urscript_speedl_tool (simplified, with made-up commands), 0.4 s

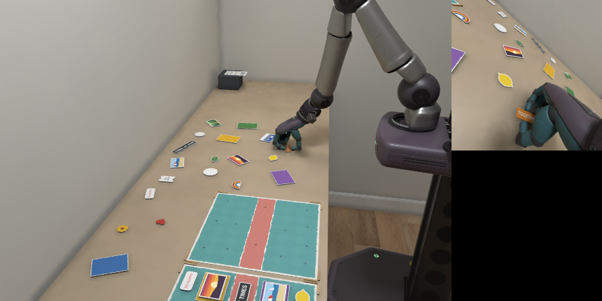R 207 663 1321, 0 100 0, -97 0 23, 14, tips 17 19 106, 19 53 107, 6 43 74, -10 40 66, -21 39 60. Base. Camera 1439, -1 45 90, 100 2 0

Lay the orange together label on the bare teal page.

speedl(in_tool([0.000, 0.000, -0.002, 0.00, 0.00, 0.00]), a=5)
rq_move(255)
set_thumb([0.000, 0.022, -0.003])
set_index([0.003, -0.014, -0.006])
set_middle([0.000, 0.000, -0.008])
set_ring([0.000, 0.000, -0.007])
set_little([-0.001, 0.000, -0.008])
set_base([0.000, 0.000, 0.000])
